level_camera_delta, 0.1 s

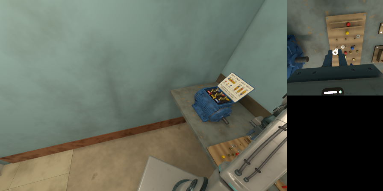R 620 628 273, 0 100 0, 24 0 -97, 17. Base. Camera 749, 0 73 69, 100 0 0

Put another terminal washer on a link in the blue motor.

R483459538500500500483 B500500500
